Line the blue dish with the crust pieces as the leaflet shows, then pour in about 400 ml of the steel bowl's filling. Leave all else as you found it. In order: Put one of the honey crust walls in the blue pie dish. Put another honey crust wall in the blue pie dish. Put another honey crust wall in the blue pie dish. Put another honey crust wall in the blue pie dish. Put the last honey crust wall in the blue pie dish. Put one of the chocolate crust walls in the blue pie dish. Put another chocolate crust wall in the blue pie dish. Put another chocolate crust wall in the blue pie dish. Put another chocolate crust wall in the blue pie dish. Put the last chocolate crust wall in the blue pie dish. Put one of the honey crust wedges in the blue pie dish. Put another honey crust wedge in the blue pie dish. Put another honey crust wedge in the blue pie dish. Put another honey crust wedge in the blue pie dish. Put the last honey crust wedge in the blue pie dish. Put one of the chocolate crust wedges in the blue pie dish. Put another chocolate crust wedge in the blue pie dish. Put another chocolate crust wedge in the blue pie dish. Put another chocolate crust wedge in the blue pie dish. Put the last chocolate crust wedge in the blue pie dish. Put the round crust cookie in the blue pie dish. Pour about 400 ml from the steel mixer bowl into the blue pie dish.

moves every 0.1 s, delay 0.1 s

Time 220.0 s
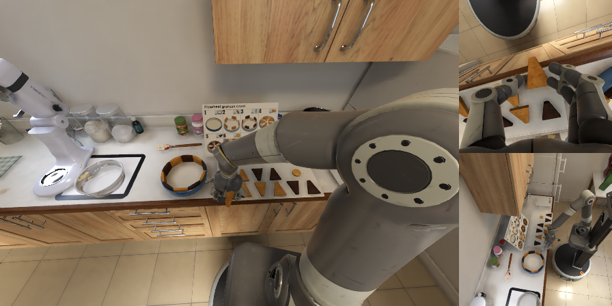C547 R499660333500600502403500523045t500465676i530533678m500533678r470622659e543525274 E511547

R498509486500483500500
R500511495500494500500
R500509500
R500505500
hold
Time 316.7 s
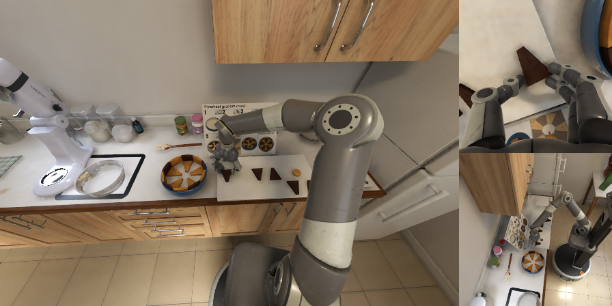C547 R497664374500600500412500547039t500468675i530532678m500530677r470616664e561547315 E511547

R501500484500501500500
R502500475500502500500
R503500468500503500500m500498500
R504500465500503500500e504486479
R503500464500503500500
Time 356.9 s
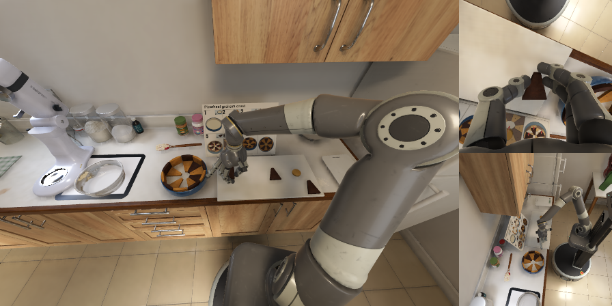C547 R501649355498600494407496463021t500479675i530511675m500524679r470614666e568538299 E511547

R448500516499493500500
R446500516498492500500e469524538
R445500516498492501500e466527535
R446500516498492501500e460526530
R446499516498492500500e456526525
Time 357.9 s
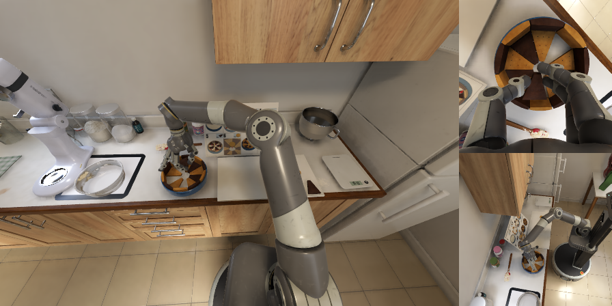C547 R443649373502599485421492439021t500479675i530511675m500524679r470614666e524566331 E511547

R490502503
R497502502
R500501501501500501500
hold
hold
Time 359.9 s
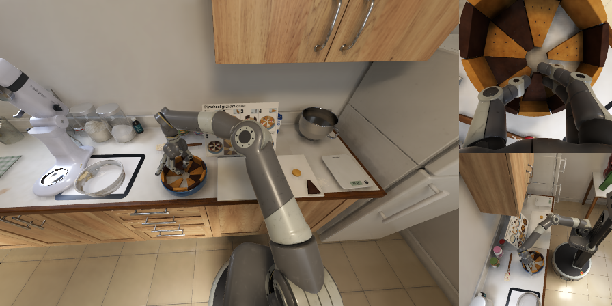C547 R435662376501599485423491436021t500479675i530511675m500524679r470614666e516576334 E511547

hold
Rt500504499m500492498r500502499
Rt500499500m500499500r500501500
Rt500498500i500502500m500501500
Rt500497500i500503500m500503500
Rt500496500i500505500m500504499
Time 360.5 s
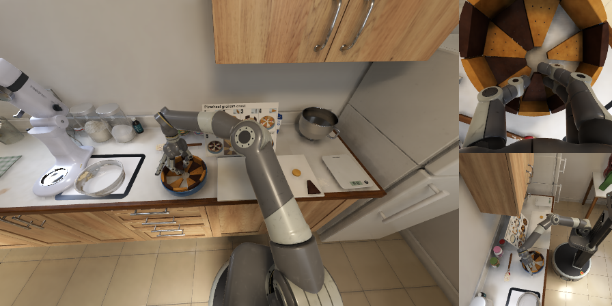C547 R435662376501599485423491436025t500477675i530512675m500525679r470614666e516576334 E511547

Rt500492500i500512501m500506499r500503497
Rt500490501i500513502m500504500r500507494
Rt500489501i500511502m500501500r500506495
Rt500491502i500507502
Rt500492501
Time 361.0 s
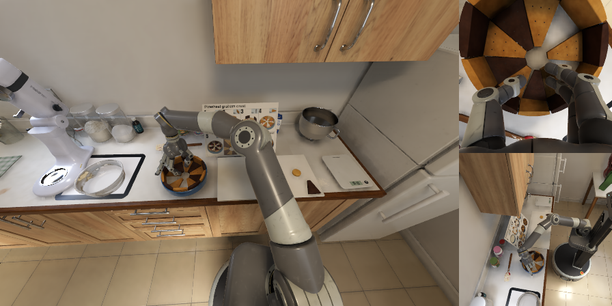C547 R435662376501599485423491436038t500469675i530526677m500530678r470615666e516576334 E511547

R501495500r500505496
R501486500t500495501r500505496
R505475499500504500500t500502501i500501500r500505496
R512469498500512500500t500505500r500505496e516482494
R523474497501523500500r500505496e526472490
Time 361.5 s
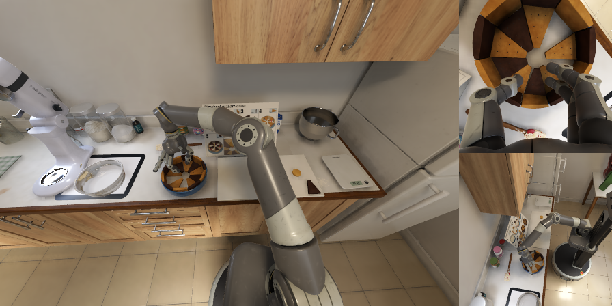C547 R437654376500599485420491440042t500464676i530529678m500530678r470618663e517572333 E511547

R536488496501535500500r500505495e536465485
R543497494501541500500r500504496
R544500494501543499500r500504496
R543499494500543499500r500503497
R543499494500543499500
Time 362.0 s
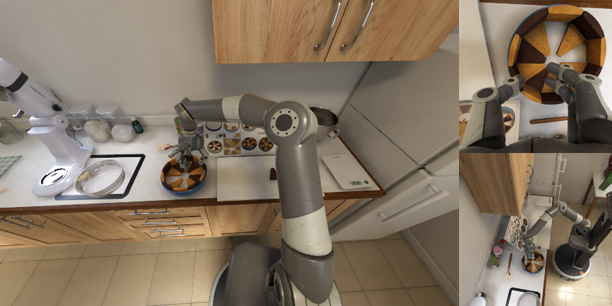C547 R457649373492599491401493507039t500468676i530529678m500530678r470620661e536554324 E511547

R544500495500543499500
R543500495500543499500r500503497
R542500494500543498500r500503497
R542499494500542498500r500503497
R542499494500542498500r500507494
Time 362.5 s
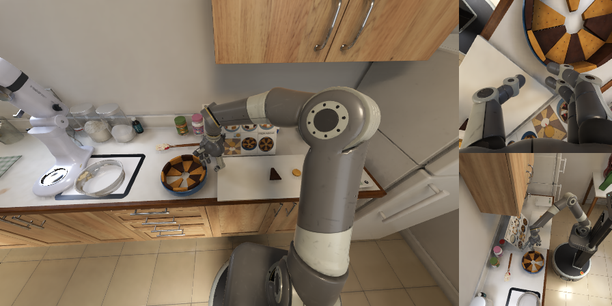C547 R481649370490600500439494579039t500468676i530529678m500530678r470618663e547539306 E511547

R543500494499543498500e504485472
R543500495499543499500r500508493e503487475
R542500495499542499500r500503497e500488477
R541499494498542498500e498491479
R542500494498543498500e498493481
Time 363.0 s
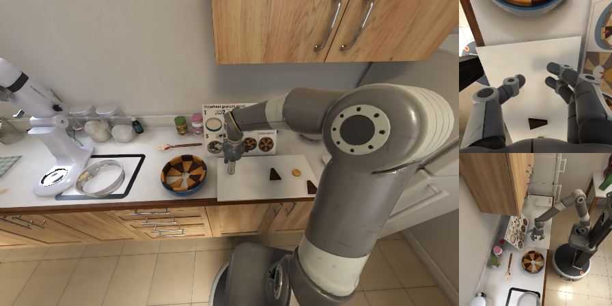C547 R505649367495600505518496598039t500468676i530529678m500530678r470625657e549530290 E511547

R543500495499543499500
R542500496499542499500
R542500495498542499500
R542500495498543500500
R542500495498542500500
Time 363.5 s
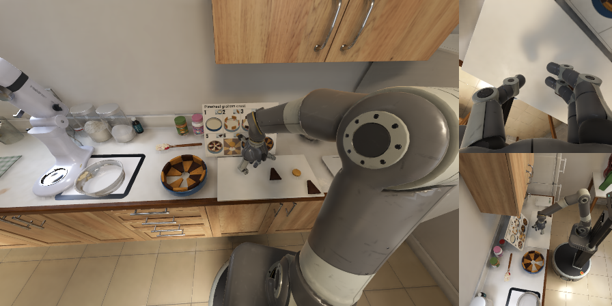C547 R529649365500600504585498552039t500468676i530529678m500530678r470625657e549527281 E511547

R542500495498542500500
R543500496498542500500
R542500495499542500500
R536504496499536500500
R526511497499526500500
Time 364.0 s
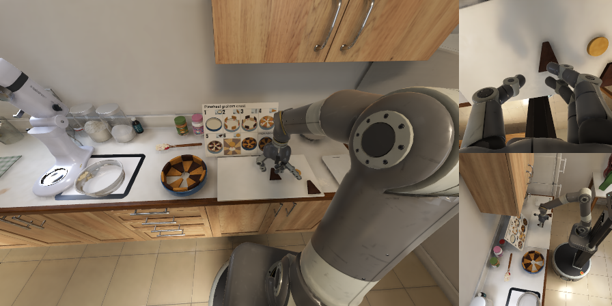C547 R552649362500600501596500473039t500468676i530529678m500530678r470625657e550526279 E511547

R516514498500516500500
R507511499500507500500
R502506499
hold
hold
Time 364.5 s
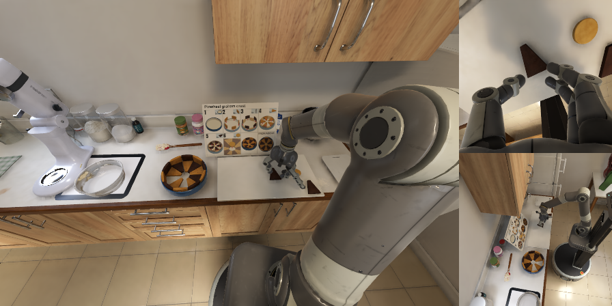C547 R558655361500600500589500453039t500468676i530529678m500530678r470625657e553527281 E511547

hold
R494489501
R486481501500498499500
R469485502499496498500
R453494504498494498500
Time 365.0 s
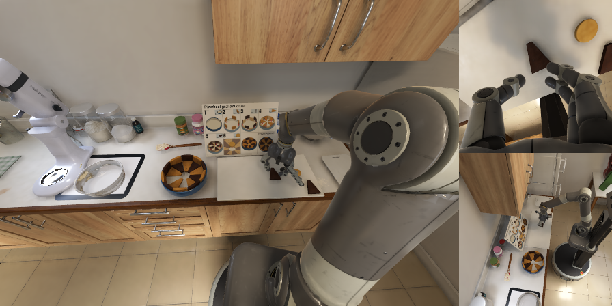C547 R551649362501600500590499456039t500468676i530529678m500530678r470625657e550526279 E511547

R445499506499492497500
R443500505499492497500
R443500504499492497500e492505517
R443501505499492497500
R443501505499492498500
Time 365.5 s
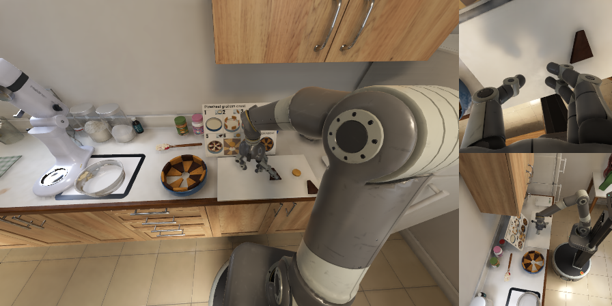C547 R523649364507600498595492469039t500468676i530529678m500530678r470625657e546528284 E511547

R442500504499491498500
R443500504499491497500
R443500505500492497500
R443500505500492498500
R443500504500492498500
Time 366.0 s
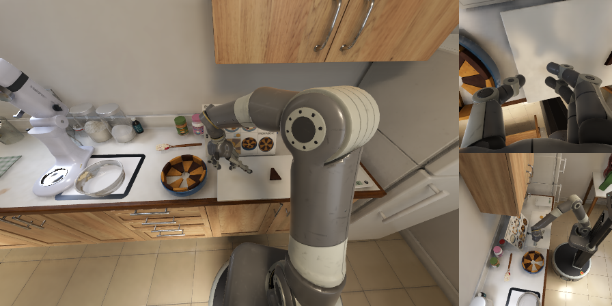C547 R491649367514599498598486485039t500468676i530529678m500530678r470625657e536534297 E511547

R443501505500492497500
R443501505500492497500e470522522
R443501504500492497500e469524520
R444500504501492498500
R444500504501492498500
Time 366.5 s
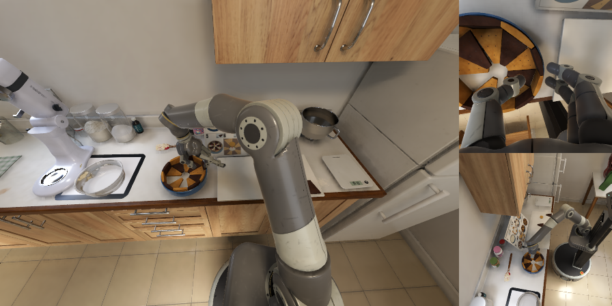C547 R459649369520598499598480501039t500468676i530529678m500530678r470625657e519545309 E511547

R448500504501493498500
R459501503501494498500
R472502502501495499500
R485502501
R494502501500499500500
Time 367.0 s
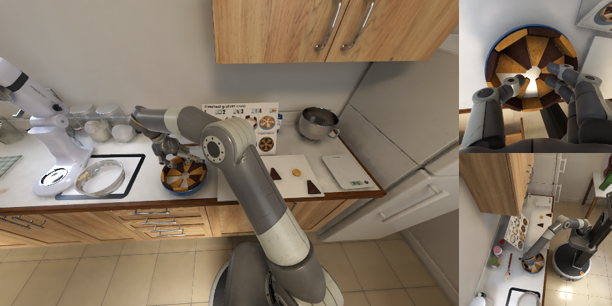C547 R436649371524597503596476511039t500468676i530529678m500530678r470625657e500559314 E511547

R498501501
hold
hold
hold
R500505500
R500511500
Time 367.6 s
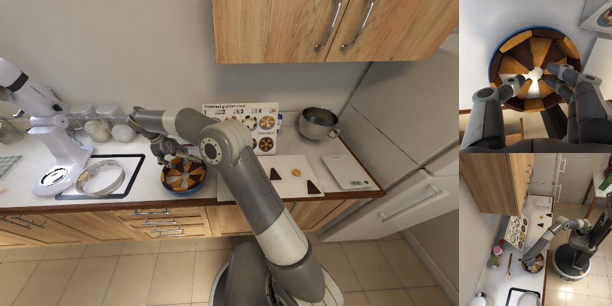C547 R435650371524597503596476512039t500468676i530529678m500530678r470625657e498561314 E511547

R499516501
R499519501
R499517500
R500512500
R501507500
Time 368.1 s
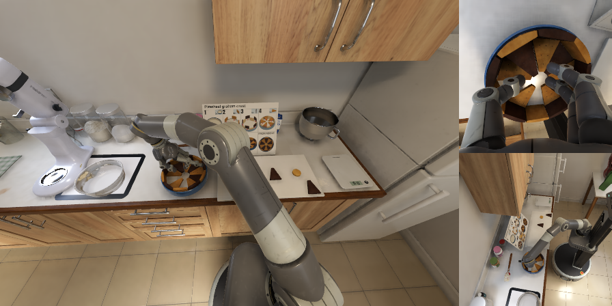C547 R435658371524597503596476512039t500468676i530529678m500530678r470625657e497564316 E511547

hold
R501500502
R503500503
R504500504e505501504
R504500504
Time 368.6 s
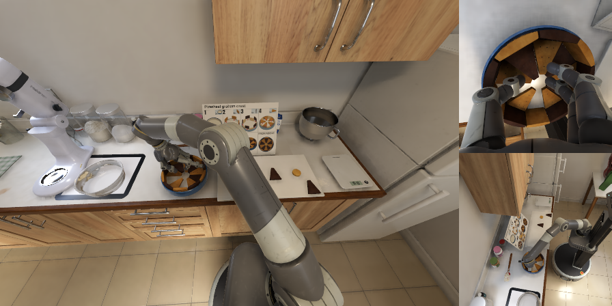C547 R435661372524597503596476512039t500468676i530529678m500530678r470625657e497564317 E511547

R502500503
R500499500
R499497498
R497494497
R496487496
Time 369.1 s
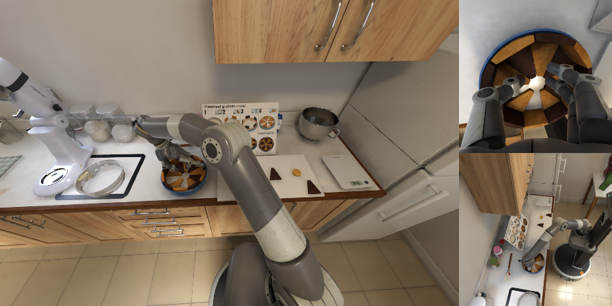C547 R436660373524597503596476512038t500468676i530529678m500530678r470625657e498564317 E511547

R497483495
R499488497
hold
hold
hold
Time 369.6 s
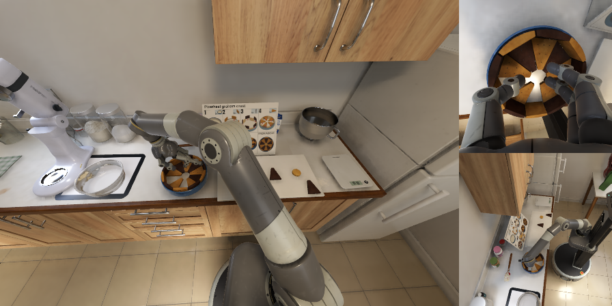C547 R435654371524597503596476512038t500468676i530529678m500530678r470625657e498562315 E511547

R506489499500501500500t500496500i500504500m500504500
R515481499500502501500t500492500i500509500m500509500
R533485498500505502500t500492500
R549495496500507503500
R557499496499508503500
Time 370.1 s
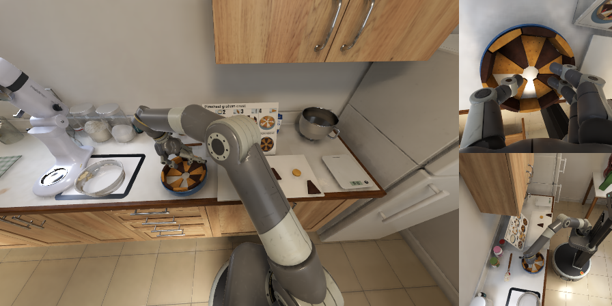C547 R443649371522597502597477508051t500462676i530536678m500536678r470625657e504556314 E511547

R558499495499508503500e543472488
R558499495500508503500e541475485
R559499495500508503500
R558499495499508503500
R558499495499508503500
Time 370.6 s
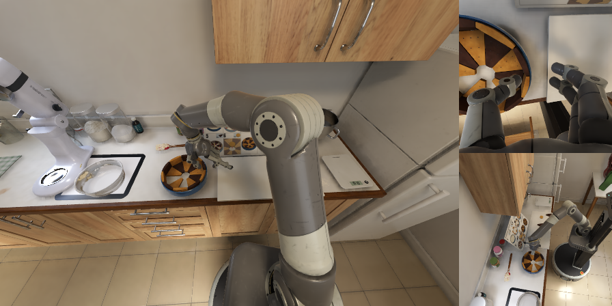C547 R474649368516599500598484493056t500460676i530538678m500539678r470625657e527540305 E511547

R558500496500508503500
R558500496500509503500
R558499495500509502500
R558499495500508502500
R558500495501508503500
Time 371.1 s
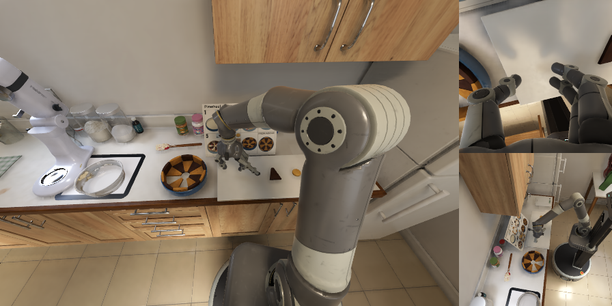C547 R507649366509600498597491477056t500460676i530538678m500539678r470625657e541531291 E511547

R558500495501508503500
R558500495500508502500
R558500496501508502500
R557500495501508502500
R554501495501508502500
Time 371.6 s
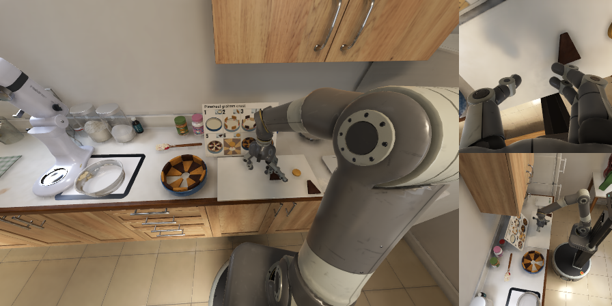C547 R539649363503600499592497462056t500460676i530538678m500539678r470625657e548527281 E511547

R540508497501506502500
R525514499500503501500e512502506
R511513499500501500500
R503508500
R500503499
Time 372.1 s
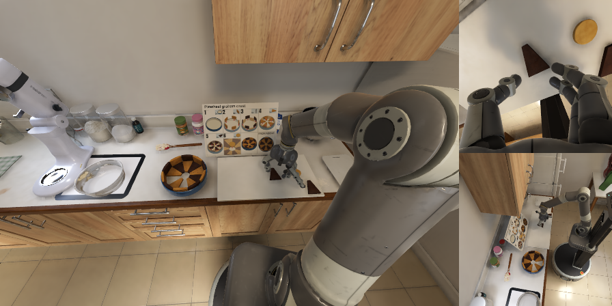C547 R558654361499600500589501454056t500460676i530538678m500539678r470625657e554527281 E511547

hold
R500500500
hold
R499501500
R500505500
